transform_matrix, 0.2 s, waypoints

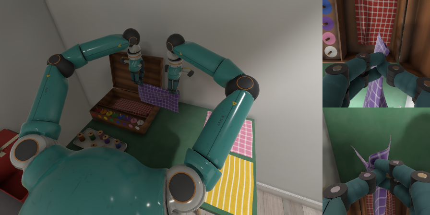R 552 -123 1004, 7 -1 -100, -99 15 -7, 0, tips 0 4 141, 12 6 146, -12 5 143. L 579 68 1007, 8 -1 -100, 99 -15 8, 0, tips 0 9 143, 12 3 144, -12 1 145. Base. Camera -78 -223 1479, 71 19 -68, 24 -97 -3
right matrix: -0.149 -0.986 0.068 0.552 -0.989 0.149 -0.008 -0.123 -0.003 -0.068 -0.998 1.004; gripper: 0.000; thumb: 0.000 0.004 0.141; index: 0.012 0.006 0.146; middle: -0.012 0.005 0.143
left matrix: 0.149 0.986 0.076 0.579 0.989 -0.149 -0.006 0.068 0.005 0.076 -0.997 1.007; gripper: 0.000; thumb: 0.000 0.009 0.143; index: 0.012 0.003 0.144; middle: -0.012 0.001 0.145
base: 0.000 0.000 0.000

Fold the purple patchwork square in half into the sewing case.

right matrix: -0.149 -0.986 0.069 0.554 -0.989 0.149 -0.006 -0.098 -0.004 -0.069 -0.998 1.004; thumb: 0.000 0.021 0.129; index: 0.012 -0.013 0.136; middle: -0.012 -0.006 0.137
left matrix: 0.147 0.986 0.075 0.583 0.989 -0.148 -0.004 0.092 0.007 0.075 -0.997 1.008; thumb: 0.000 -0.011 0.131; index: 0.012 0.017 0.136; middle: -0.012 0.017 0.135
